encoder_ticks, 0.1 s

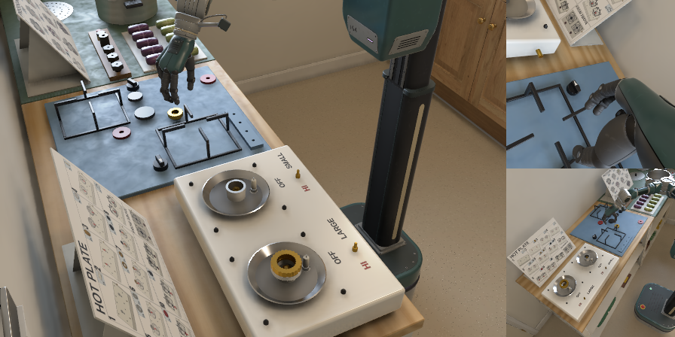R joints 83 49 -81 105 72 -61 26, 572 -88 1015, -1 0 -100, 84 55 -1, 53, tips 15 13 124, 24 81 126, 6 81 125, -10 40 66, -21 39 60. Torso joints 713. Base. Camera 910 1071 1767, -32 -69 -65, -90 43 -2
2994,2604,1124,3247,2863,1351,2345,53,15,13,124,24,81,126,6,81,125,-10,40,66,-21,39,60,713,0,0,2048

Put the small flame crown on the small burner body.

2989,2612,1123,3249,2860,1355,2345,53,14,13,124,23,81,126,6,81,125,-10,40,67,-21,39,59,713,0,0,2048
